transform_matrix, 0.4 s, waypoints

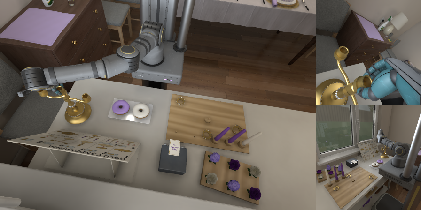R 415 -358 1002, 0 0 -100, -89 -45 0, 26, tips 14 20 105, 19 57 105, 4 59 106. Base. Camera 775 109 1597, -52 -3 -86, -15 99 5
matrix: 0.447 -0.894 -0.002 0.415 -0.894 -0.447 0.003 -0.358 -0.004 0.000 -1.000 1.002; gripper: 0.026; thumb: 0.014 0.020 0.105; index: 0.019 0.057 0.105; middle: 0.004 0.059 0.106
base: 0.000 0.000 0.000

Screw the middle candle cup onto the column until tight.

matrix: 0.704 -0.710 -0.003 0.416 -0.710 -0.704 0.006 -0.357 -0.006 -0.002 -1.000 1.003; gripper: 0.036; thumb: 0.013 0.013 0.105; index: 0.019 0.065 0.105; middle: 0.004 0.065 0.106
